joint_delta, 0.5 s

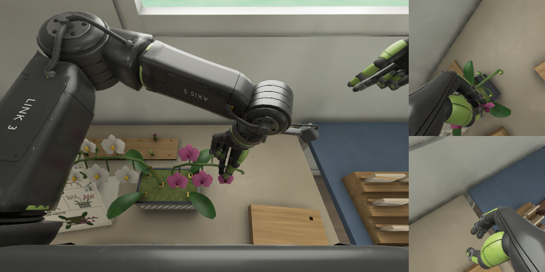R joints 119 75 -93 103 -84 100 -84, 431 -367 435, -2 55 -83, 44 -74 -50, 25, tips 15 27 124, 23 67 125, 6 67 125, -10 40 66, -21 39 60. L joints 102 -3 -95 108 -82 96 -76, 267 -56 287, -50 25 -83, -86 -7 50, 0, tips 15 -38 124, 24 -51 126, 6 -52 126, -10 -41 61, -22 -40 55. Torso joints 446. Base. Head 0 54. Camera 96 -3 685, 58 0 -81, 0 -100 0

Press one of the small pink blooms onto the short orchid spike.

R501499501499501502500501t500500499i500500500m500499500r500500500l500500499 L482504501506478501510500t500494499i499502499m500503499r500501500l500500500 T499 B500500500
